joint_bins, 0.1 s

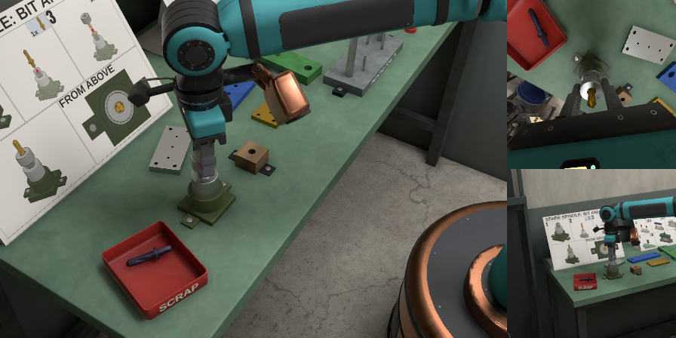R joints 22 9 90 0 81 168, 698 -259 107, 0 0 -100, -18 -98 0, 37. Camera 968 392 779, -34 -62 -70, -88 48 0

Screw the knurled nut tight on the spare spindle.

128 128 128 128 128 86 122
